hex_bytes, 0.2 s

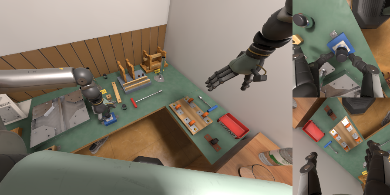R 363 316 310, 0 100 0, -99 0 12, 126, tips 0 -75 145, 23 74 147, 0 74 147, -23 74 147. L -262 579 307, 0 100 0, -18 0 -98, 39, tips 0 29 145, 23 -101 131, 0 -27 147, -23 -100 131. Base. Camera 661, 0 79 61, 100 0 0

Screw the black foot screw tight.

8008008008008008000008008008008008008008008008008008008007FF8017F17FC8016D9C1A8007C080080080080080084980080080E80E800800800
